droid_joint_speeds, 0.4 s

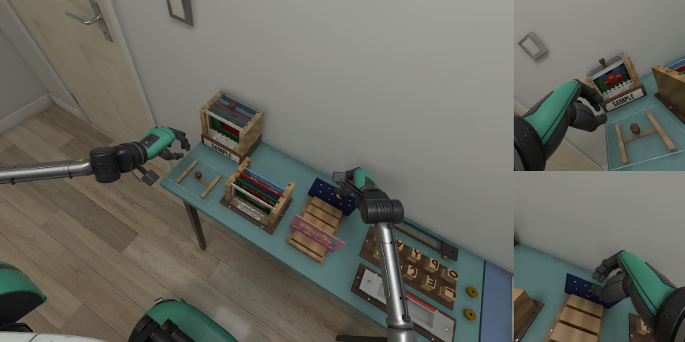R joints 69 36 -54 78 52 -55 41, 694 -154 121, 13 32 -94, 99 -3 13, 10, tips 15 34 125, 23 59 125, 6 59 125, -10 40 66, -22 39 60. L joints 35 85 -41 128 18 -40 81, 531 287 128, 46 -13 -88, -89 -7 -45, 10, tips 15 -34 124, 24 -59 125, 6 -59 125, -10 -40 66, -21 -39 60. Torso joints 237. Base. Camera 243 -86 726, 50 22 -84, 52 -85 9

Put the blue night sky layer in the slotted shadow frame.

[-0.04, -0.01, -0.01, -0.02, -0.02, 0.04, 0.00, 0.89, 0.000, 0.000, 0.000, 0.000, 0.000, 0.000, 0.000, 0.000, 0.000, 0.000, 0.000, 0.000, 0.000, 0.000, 0.000, 0.00, 0.00, 0.00, 0.00, 0.00, 0.00, 0.00, 0.90, 0.000, 0.000, 0.000, 0.000, 0.000, 0.000, 0.000, 0.000, 0.000, 0.000, 0.000, 0.000, 0.000, 0.000, 0.000, 0.000, 0.000, 0.000, 0.000]
